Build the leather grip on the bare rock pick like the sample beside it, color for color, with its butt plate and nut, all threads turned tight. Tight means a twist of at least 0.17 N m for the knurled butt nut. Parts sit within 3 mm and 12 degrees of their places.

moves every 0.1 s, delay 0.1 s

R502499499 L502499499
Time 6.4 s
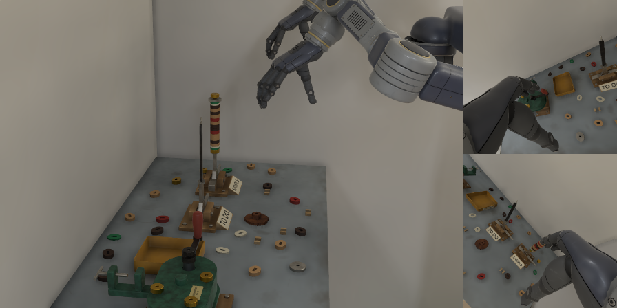C520 R545587698500600500401500484096t515488623i521606624m504606625r487607622l472604602e622589724 L533593595500600500599500517096t515512623i521394624m504394625r487393622l472396602e577560524

L502500499
R501499499 L502502500502499499500
L502506502505499498500e500503496
L503510503509498497500e501504493
L505513504513496495500e502507489
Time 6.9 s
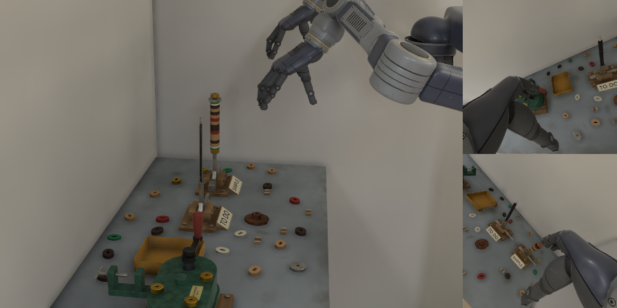C520 R544587698500600500401500484096t515488623i521606624m504606625r487607622l472604602e622589724 L533595596502600505598497518096t515512623i521394624m504394625r487393622l472396602e577561522

L507516506516494492500e502510487
L509517508519492490500e503510485
L511517510523490488500e504513482
L513515511526488485500e506516478
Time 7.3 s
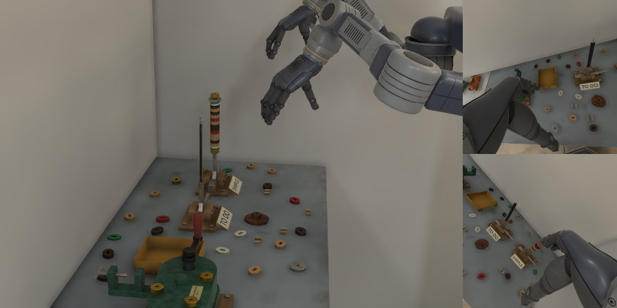C520 R544587698500600500401500484096t515488623i521606624m504606625r487607622l472604602e622589724 L536601599512596527595482524096t515512623i521394624m504394625r487393622l472396602e578564518

L515512512529485483500e508516477
L516507512532481479500e510519475
L516501512535478475500e512519475
L514494510537476472500e515522473
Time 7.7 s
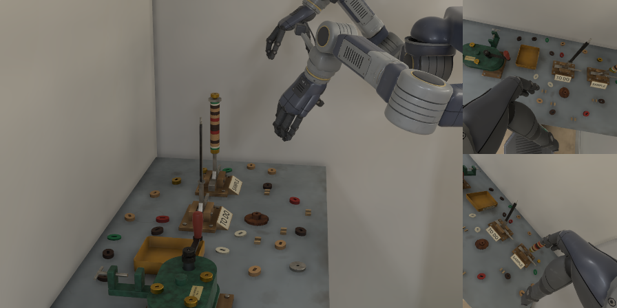C520 R544587698500600500401500484096t515488623i521606624m504606625r487607622l472604602e622589724 L543606608523563574575440528096t515512623i521394624m504394625r487393622l472396602e583573505

L510486505539473468500e518523473
L505478500540471463500e522524471
L499472493542469459500e524524473
L492468484544469456500e528527473
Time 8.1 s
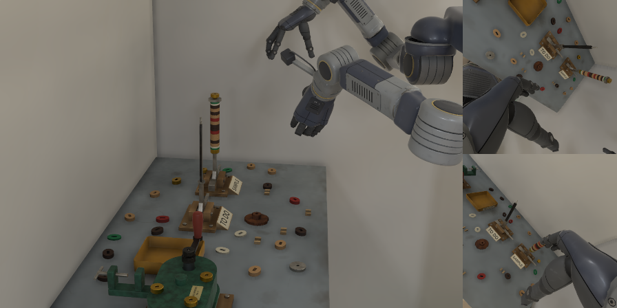C520 R544587698500600500401500484096t515488623i521606624m504606625r487607622l472604602e622589724 L545596611501501600524403501096t515512623i521394624m504394625r487393622l472396602e592583492

L486468473546469453500e531529475
L481469462548470450500e533528478
L478474451550472448500e536530480
L476482442553474448500e537530484
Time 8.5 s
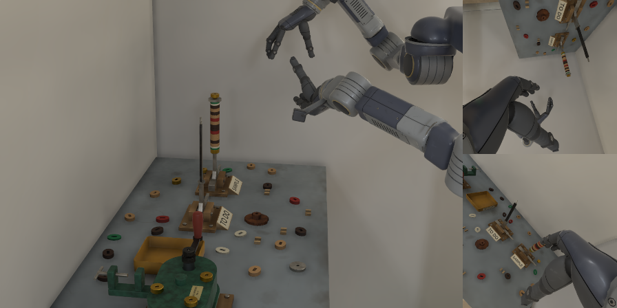C520 R544587698500600500401500484096t515488623i521606624m504606625r487607622l472604602e622589724 L535581596439460569471430434096t515512623i521394624m504394625r487393622l472396602e607595482

L478492435555475449500e539531488
L482502430557477450500
L488511430559479452500
L494521432560480455500
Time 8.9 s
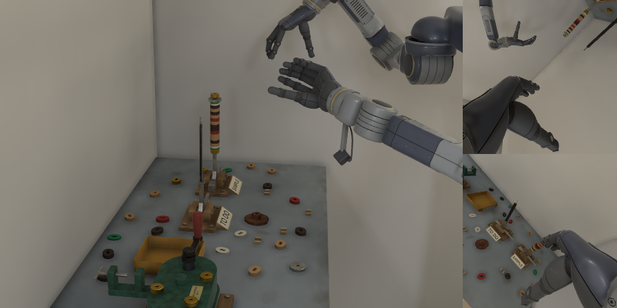C520 R544587698500600500401500484096t515488623i521606624m504606625r487607622l472604602e622589724 L524580565401493513485528405096t515512623i521394624m504394625r487393622l472396602e624607477

L502529437561480458500e537526502
L509535444560481462500e537524504
L516538453559482465500e535523507
L519540461553482469500e530520509
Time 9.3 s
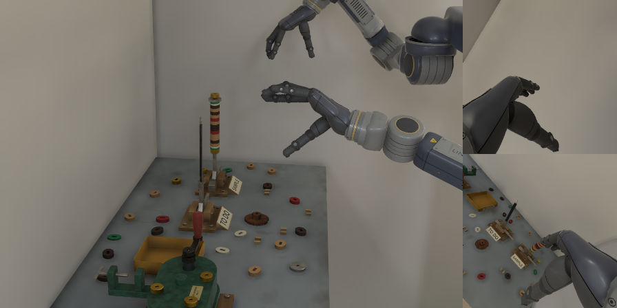C520 R545587698500600500401500484096t515488623i521606624m504606625r487607622l472604602e622589724 L525594541410544504538582457096t515512623i521394624m504394625r487393622l472396602e637615478

L518542467540481473500
L517543471527482475500
L519542477521484476500
L522539482518486478500
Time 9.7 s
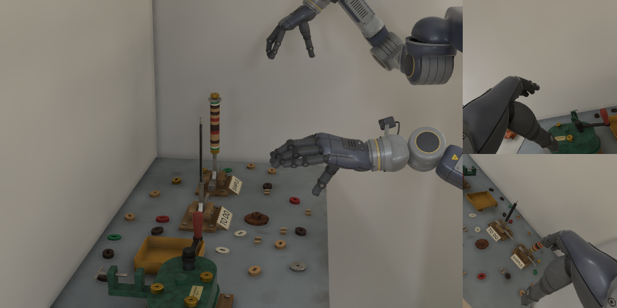C520 R545587698500600500401500484096t515488623i521606624m504606625r487607622l472604602e621589724 L534616525435573520576559528096t515512623i521394624m504394625r487393622l472396602e650624483

L523535487516487480500e509510508
L524531492514489481500e507510508
L523527496513491483500
L521522498511493486500
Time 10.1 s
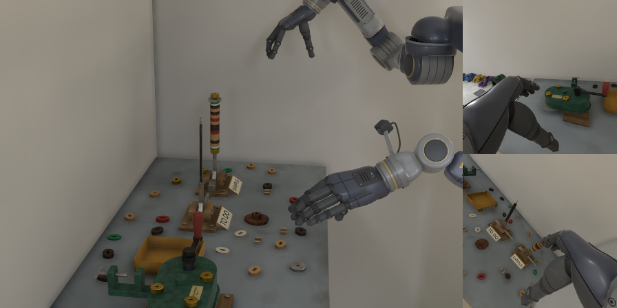C520 R545587698500600500401500484096t515488623i521606624m504606625r487607622l472604602e622589724 L545632521455584530581525553096t515512623i521394624m504394625r487393622l472396602e654628486

L519518499508494488500
L516514500506495490500
L512510500505497493500e501504503
L508506500504498495500e501504503
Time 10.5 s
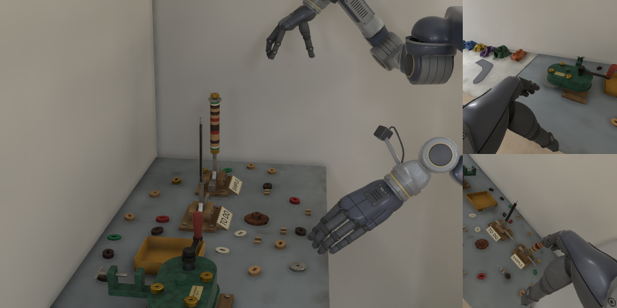C520 R545587698500600500401500484096t515488623i521606624m504606625r487607622l472604602e622589724 L553639521466586537578504562096t515512623i521394624m504394625r487393622l472396602e656630488

L505503500
hold
hold
hold
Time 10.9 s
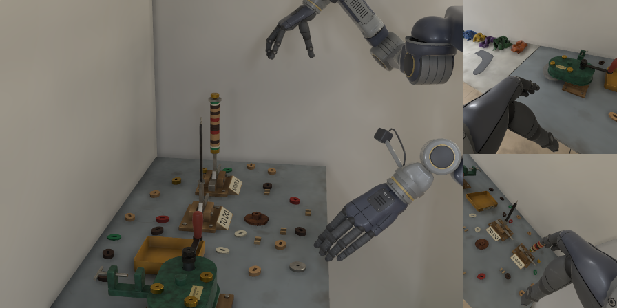C520 R544587698500600500401500484096t515488623i521606624m504606625r487607622l472604602e622589724 L554640521468587539577500563096t515512623i521394624m504394625r487393622l472396602e657630488

hold
hold
L501499499
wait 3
Ri499500500m500496500
Ri497500500m500476497r500484501l500495502
Ri496500500m501450480r500456492l502471507
Ri495500500m502446456r502439465l506443491
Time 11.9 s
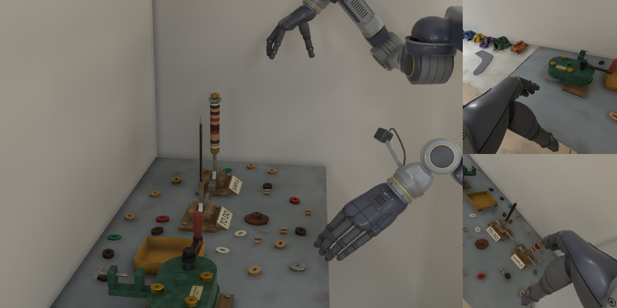C520 R544587698500600500401500484096t515488623i520606624m504598625r487603622l472603603e622589724 L554640521468587539577500563096t515512623i521394624m504394625r487393622l472396602e657630488

Rm502467457r503454448l507443463
Rm501489475l504469455
Rm500498493l501493468
Rm500499495l500500490
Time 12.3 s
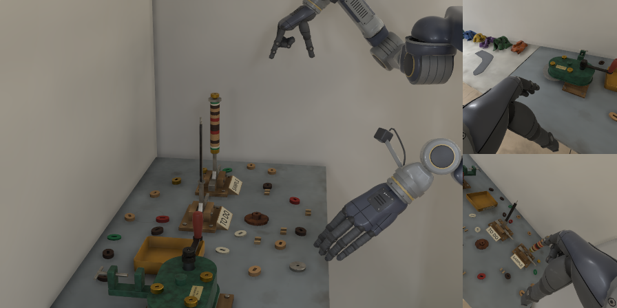C520 R545587698500600500401500484072t515488623i515605624m506544579r490540572l478538567e622589724 L554640521468587539577500563096t515512623i521394624m504394625r487393622l472396602e657630488

Rr500501495l501500495
Rr500501496
Rr500500498l500500498
Rr500500499
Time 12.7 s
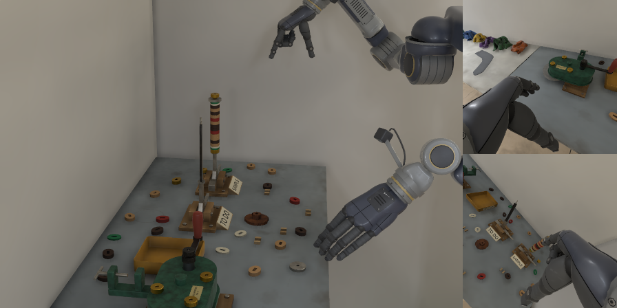C520 R544587698500600500401500484072t515488623i515605624m506544574r490540567l479539560e622589724 L554640521468587539577500563096t515512623i521394624m504394625r487393622l472396602e657630488

hold
Rl500501500
hold
R502501498t500507502i500487502
R502505496499499500500t500512501i500483498
R503513491498498500500t500511501i500485496
R504522485496496499500t500510499i500488486
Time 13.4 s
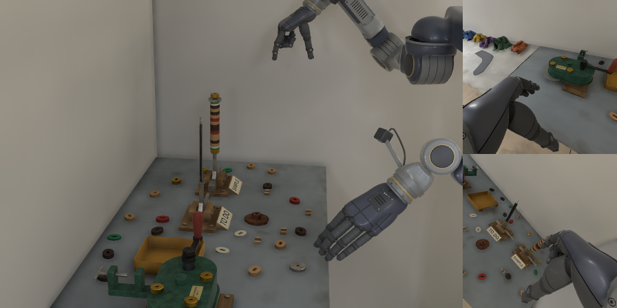C520 R545589696500600499402500483055t515497625i515590624m506544574r490540566l478539560e622592723 L554640521468587539577500563096t515512623i521394624m504394625r487393622l472396602e657630488

R504531481495494499500t500509494i501488485
R504539478494492499500t500511488i501490489e505533493
R504544476494491499500t501511484i501497496e505536490
R503545476494491498500t500510487i500498499e505537488
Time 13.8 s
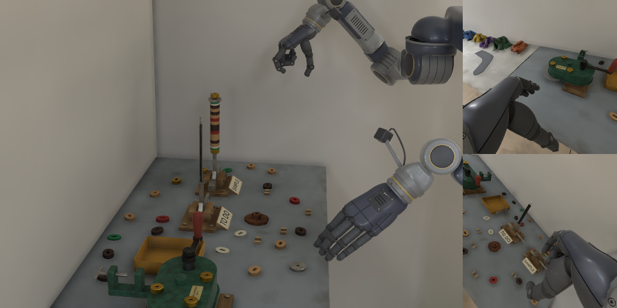C520 R546604687503600491404500473034t516511616i516575608m506544574r490540566l478539560e624607720 L554640521468587539577500563096t515512623i521394624m504394625r487393622l472396602e657630488

R502546477494491498500t499504500i501494498m500500499e505536486
R501546478495491498500t499497502i500499500m501500500e506535485
R500546479495493498500t500503498i500500499m501500500e506533483
R499546479496496498500t501512493i501494498m500500498r500500498l500500498e507532481
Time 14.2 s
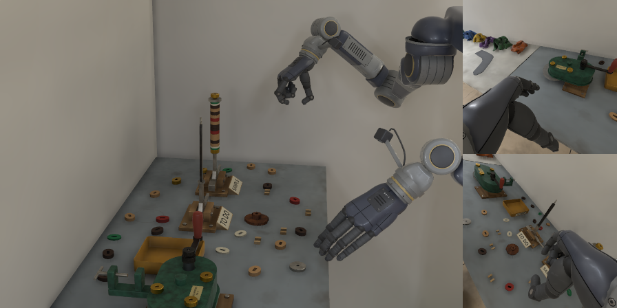C520 R546625677507598483408500460028t515515611i517573607m507544574r490540566l478539560e626622714 L554640521468587539577500563096t515512623i521394624m504394625r487393622l472396602e657630488

R498546479496499499500t501502496i500501500m499500500r500500501l501500500e507531479
R497546479496502499500t500499499r500500501e508530477
R496546479497503499500t500496501e509528476
R496546479497503499500e509526474
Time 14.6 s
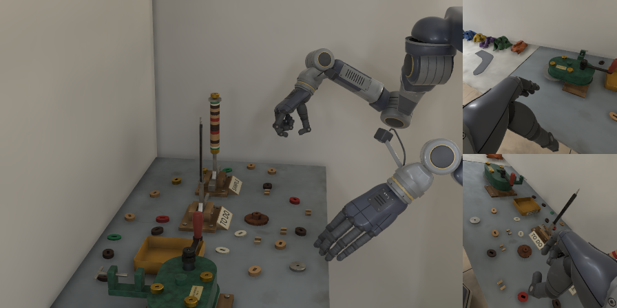C520 R545643669510597478409500459023t516520606i517573607m506544574r490540566l479539559e629632706 L554641521468587539577500563096t515512623i521394624m504394625r487393622l472396602e657630488

R496544481497504499500e508523475
R497538483497504499500
R498530487498502499500
R499519492499501500500
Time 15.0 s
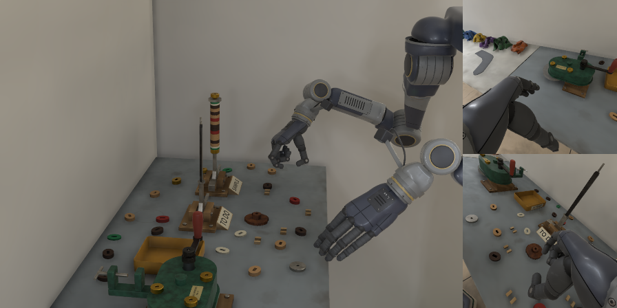C520 R543664659511595472407500464025t516519607i517574607m506544574r490540566l479539559e633644694 L554641521468587539577500563096t515512623i521394624m504394625r487393622l472396602e657630488

R499510495499501500500
R500504498
hold
hold
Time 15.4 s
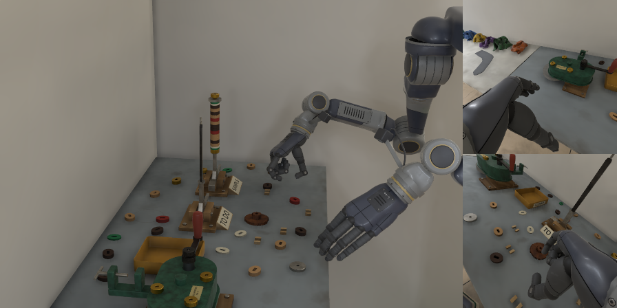C520 R542668657511595471406500465025t516519607i517574607m506544574r490540566l479539559e633645692 L554640521468587539577500563096t515512623i521394624m504394625r487393622l472396602e657630488

hold
hold
R501499501
R502498501
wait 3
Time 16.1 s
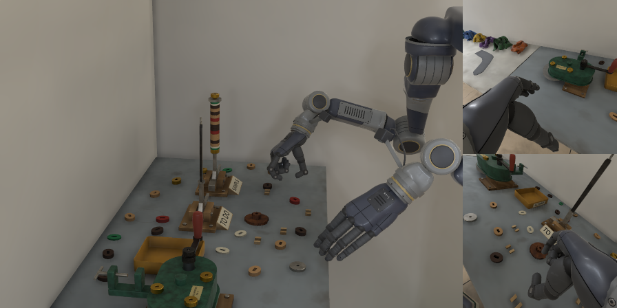C520 R542668657511595471406500465025t516519607i517574607m506544574r490540566l479539559e633645692 L554640521468587539577500563096t515512623i521394624m504394625r487393622l472396602e657630488

B502498498
B508493493
B518486485
B528478477
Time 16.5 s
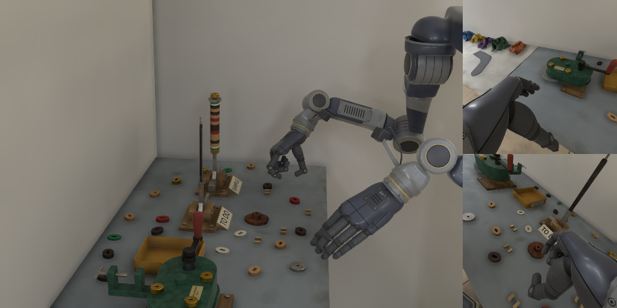C520 R542667660510595471406500466025t516519607i517574607m506544574r490540566l479539559e632645693 L552640523468586539578500562096t515512623i521394624m504394625r487393622l472396602e654630489

B536470469
B542465464
B546462461
B548460459
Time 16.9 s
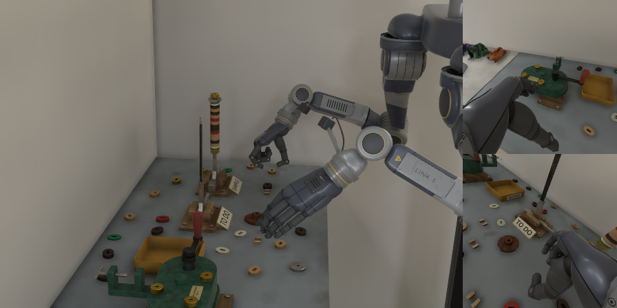C520 R527668686507595470403500477025t516519607i517574607m506544574r490540566l479539559e621645709 L521641549474587542585500553096t515512623i521394624m504394625r487393622l472396602e618630504

B547460459
B544463462
B539467466
B533472471
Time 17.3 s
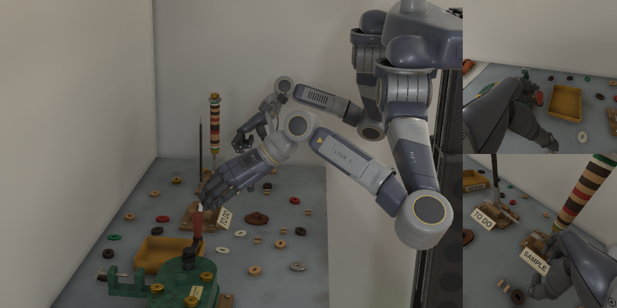C520 R516668715504595469401500489025t516519607i517574607m506544574r490540566l479539559e613645726 L494641580479587545591500542096t515512623i521394624m504394625r487393622l472396602e586630522

B525479478
B516487486
hold
hold
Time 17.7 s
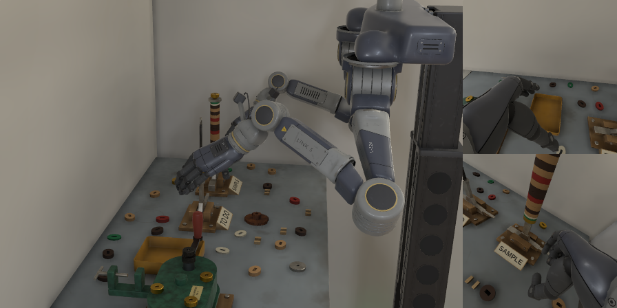C520 R513668727502595469400500494025t516519607i517574607m506544574r490540566l479539559e610645732 L485641593481587546592500538096t515512623i521394624m504394625r487393622l472396602e574630531

hold
hold
L499500502
hold
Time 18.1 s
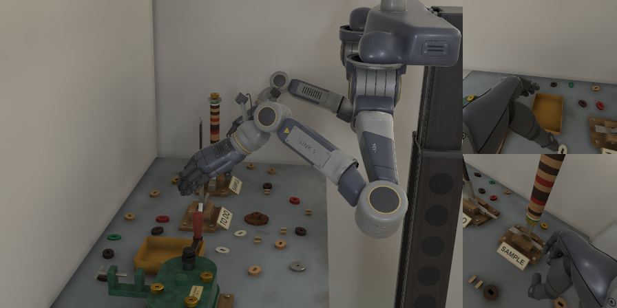C520 R514668725502595469400500493025t516519607i517574607m506544574r490540566l479539559e610645732 L486640591481587546592500538096t515512623i521394624m504394625r487393622l472396602e574630530

hold
hold
hold
hold
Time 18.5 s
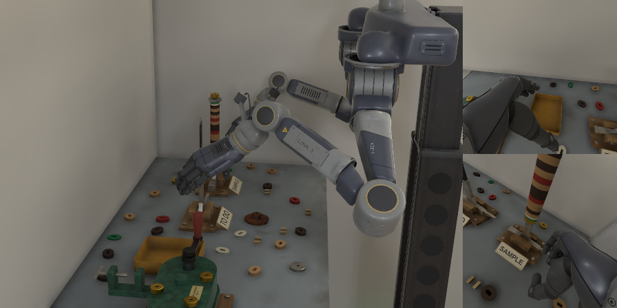C520 R513668726502595469400500494025t516519607i517574607m506544574r490540566l479539559e610645732 L486640591481587546592500538096t515512623i521394624m504394625r487393622l472396602e574630531

R505501502499502500500
R509503504498503500500
R510506504498504500500e505509482
R506509504497505500500e500512478
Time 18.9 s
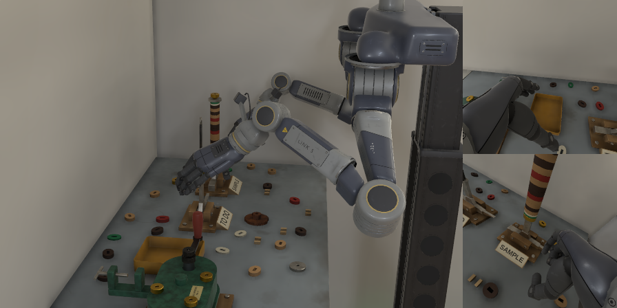C520 R516670727501594467400500498025t516519607i517574607m506544574r490540566l479539559e612647728 L485640592481587546592500538096t515512623i521394624m504394625r487393622l472396602e574630531

R494511502496504500500e492507490
R481514499495501500500
R467515496496497500500
R457514494496495500500
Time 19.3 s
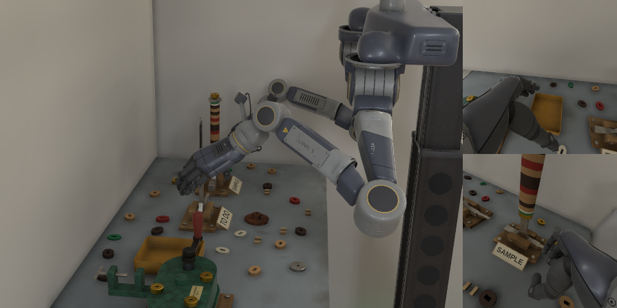C520 R508675727500592461400500499025t516519607i517574607m506544574r490540566l479539559e606648729 L485640591481587546592500538096t515512623i521394624m504394625r487393622l472396602e574630531

R453513493496494500500
R452513494497494500500
R451512494497493501500e451482522
R450512494497493501500e447480516
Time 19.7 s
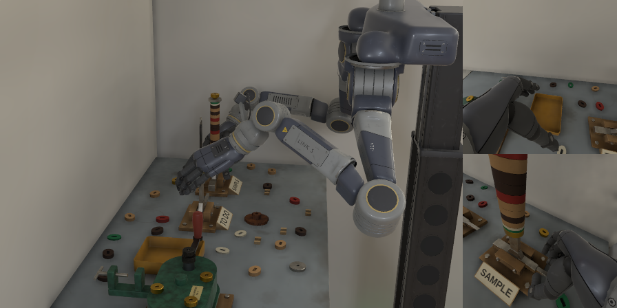C520 R487682724506589455401501488025t516519607i517574607m506544574r490540566l479539559e586642740 L485640592481587546592500538096t515512623i521394624m504394625r487393622l472396602e574630531

R450512496497493500500e443479507
R452511496497493500500e440478498
R457510496498494501500e444479491
R464508496499496501500e450479486
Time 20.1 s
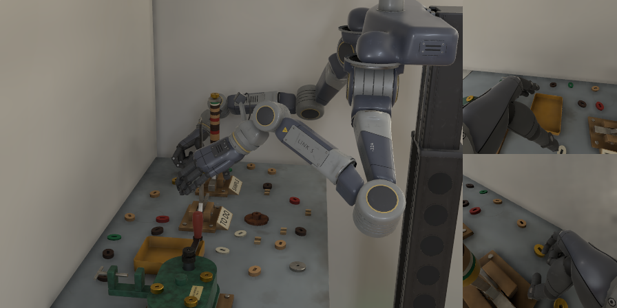C520 R466687722512587452403501478025t516519607i517574607m506544574r490540566l479539559e560632740 L485640592481587546592500538096t515512623i521394624m504394625r487393622l472396602e574630531

R475505497499497501500
R486502499
R495500500
R499499500500500500500
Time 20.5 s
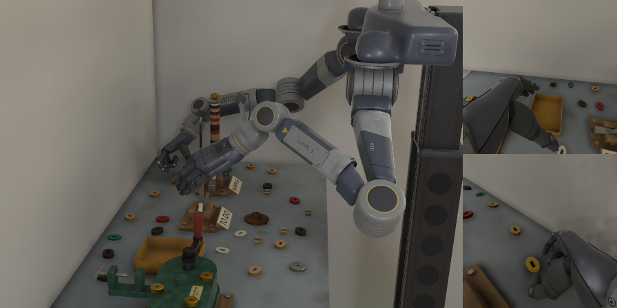C520 R458689721513587452403500475025t516519607i517574607m506544574r490540566l479539559e549627736 L485640591481587546592500538096t515512623i521394624m504394625r487393622l472396602e574630531

hold
hold
R502499499500501500500
R503499499500503500500
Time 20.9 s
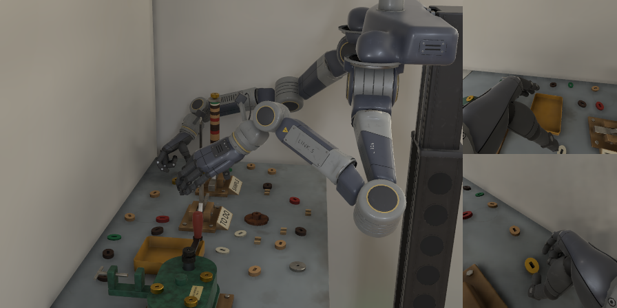C520 R458689721513586451403500475025t516519607i517574607m506544574r490540566l479539559e548627736 L485640592481587546592500538096t515512623i521394624m504394625r487393622l472396602e574630531

R503498499500507501500
R504497499500510501500
R504498499500513500500
R504499500500514500500
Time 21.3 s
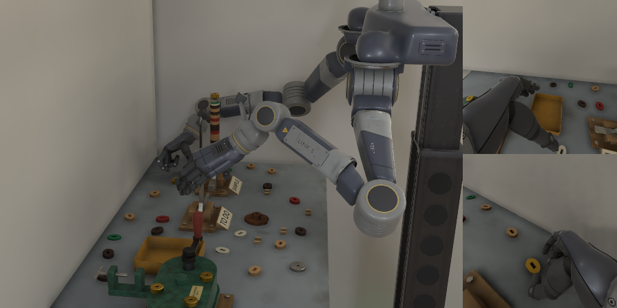C520 R459688721505587450401500490025t516519607i517574607m506544574r490540566l479539559e557632738 L486640592481587546592500538096t515512623i521394624m504394625r487393622l472396602e574630531

R503499500500513500500
R502499500500511500500
R501500500500508500500
R501500500500505500500
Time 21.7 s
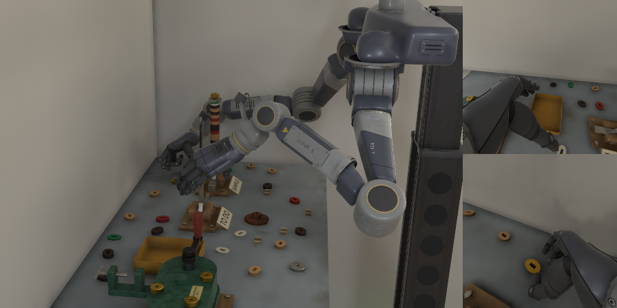C520 R459688721497587450400500506025t516519607i517574607m506544574r490540566l479539559e564636739 L485640591481587546592500538096t515512623i521394624m504394625r487393622l472396602e574630531

hold
hold
R501502498
R501505497500501500500
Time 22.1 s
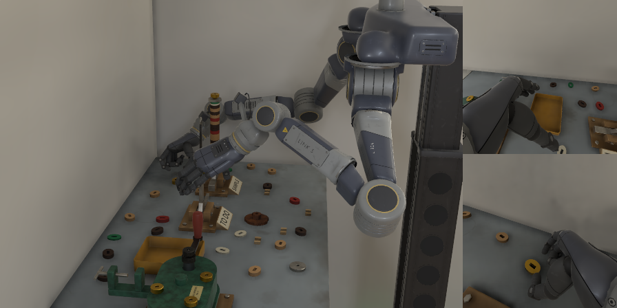C520 R459688720496587450400500508025t516519607i517574607m506544574r490540566l479539559e564636738 L485640592481587546592500538096t515512623i521394624m504394625r487393622l472396602e574630531

R501509495
R501512494500502500500e500502498
R501512494
R501510495
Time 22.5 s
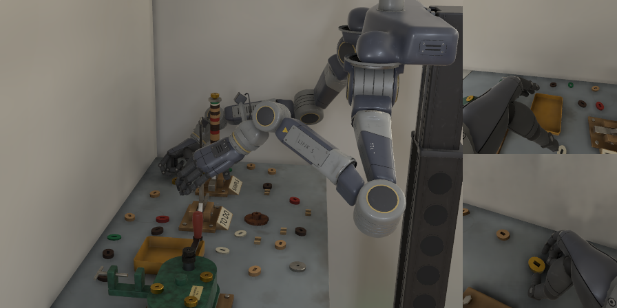C520 R459693718495587450401500510025t516519607i517574607m506544574r490540566l479539559e565637737 L485640591481587546592500538096t515512623i521394624m504394625r487393622l472396602e574630531

R501506496
R501503498
R501501499
hold
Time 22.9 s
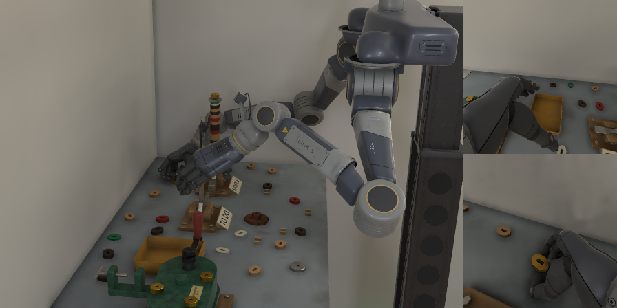C520 R459695717495587450401500511025t516519607i517574607m506544574r490540566l479539559e564638736 L485640591481587546592500538096t515512623i521394624m504394625r487393622l472396602e574630531

hold
R501500499
R501501499
R501502499
R501502499
R501502499m501500502
hold
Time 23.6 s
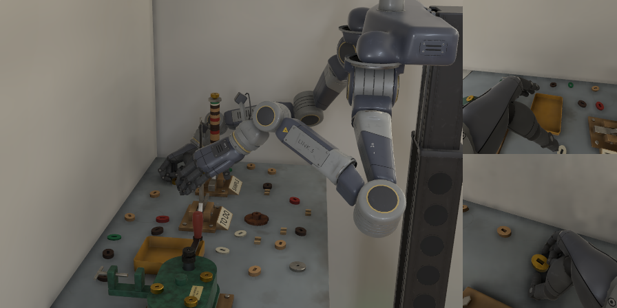C520 R459696717495587450401500511025t516519607i517574607m506544573r490540566l479539559e564638736 L486640591481587546592500538096t515512623i521394624m504394625r487393622l472396602e574630531

Rt501505500i501495501m500500501
hold
Rt500504500i500495500
R501501499i500495500
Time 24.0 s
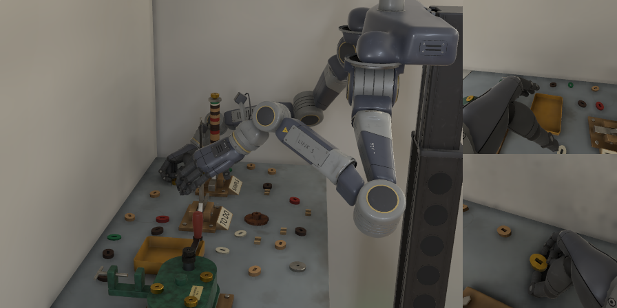C520 R459696717495587450401500511018t517523606i517569608m506544574r490540566l479539559e564638736 L485640591481587546592500538096t515512623i521394624m504394625r487393622l472396602e574630531

R501501499t500502500i500495500
R501501499t500503500i501495500
R501502499t500504500i501495500
Rt499500500i500499500
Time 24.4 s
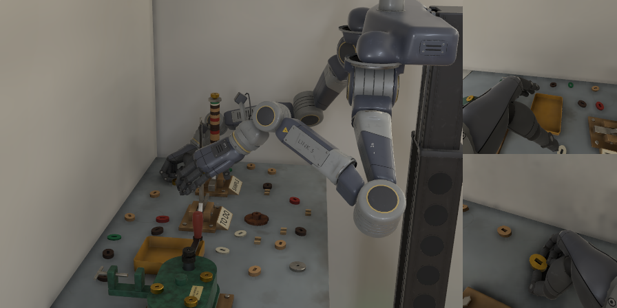C520 R459696717495587450401500511014t518525606i518565608m506543574r490540566l479539559e564638736 L486640591481587546592500538096t515512623i521394624m504394625r487393622l472396602e574630531

Rt499502499i500497498m500500499r500500498l500500499
Rt500505498i501495497m500500497r500500497l500500497
hold
Rt500506499i501493498m500500497r500500497l500500497
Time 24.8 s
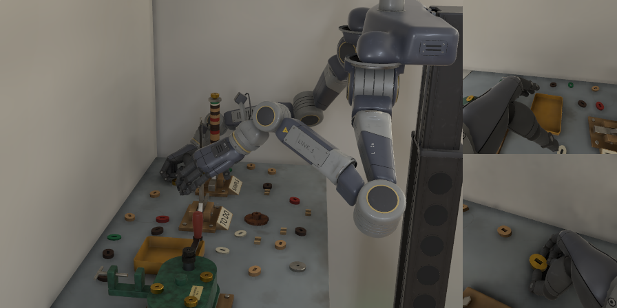C520 R459696716495587450401500511013t518526606i518565607m506544572r490540564l479540557e564638736 L486640591481587546592500538096t515512623i521394624m504394625r487393622l472396602e574630531

R501501499m500500497r500500497
Rm500500497r500500497l501501498
Rt500505498m500500497r500500497l501501498
R501499500
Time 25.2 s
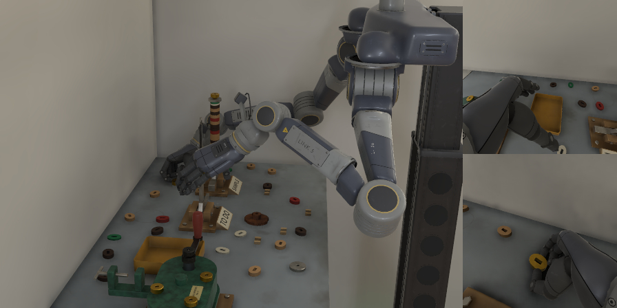C520 R459696716495587450401500511013t518526607i518565608m506544568r490540561l479540555e564638736 L486640591481587546592500538096t515512623i521394624m504394625r487393622l472396602e574630531

R501497500m500500497r500501497l500500498
R501492500t500504498i501494497m500500497l500500498
R501485500t500501499i501495498
R499478498500499500500i501496498m500501499r499502500l500501500
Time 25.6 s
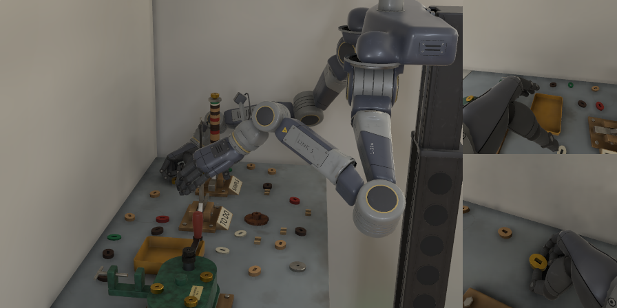C520 R459693716495587450401500510013t518527607i517565608m506544565r491541557l479540552e565638737 L485640592481587546592500538096t515512623i521394624m504394625r487393622l472396602e574630531

R494472496500497500500i501495498m500501501r499501501
R488467493499494500500t500502499l500500501
R482463490498491501500t500503498i501494497m501500500r500500499
R481461486497490500500m500500499l500500499e471476503
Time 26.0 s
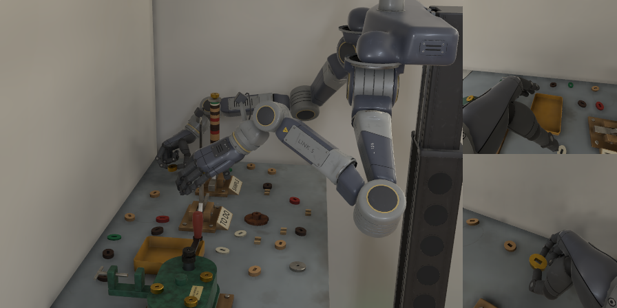C520 R455682714498586449400500504014t518527607i518565608m506545565r490542558l478541553e561634739 L486640591481587546592500538096t515512623i521394624m504394625r487393622l472396602e574630531

R484460481497491500500t500504498i501493497m500500498r500501498e474476502
R493460476498493500500i501492497
R504461472498495500500l500501499
R512463470
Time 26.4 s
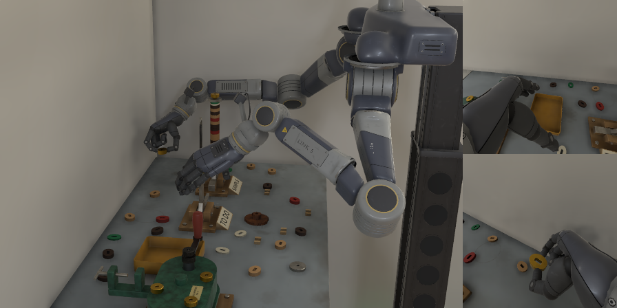C520 R450664705505584446400500491013t517527607i517565608m506545563r490543556l478541552e551625740 L485640591481587546592500538096t515512623i521394624m504394625r487393622l472396602e574630531

R516464468t500505498
R519464466499500500500
R519464467e502493507
R519464466499500500500e498490506
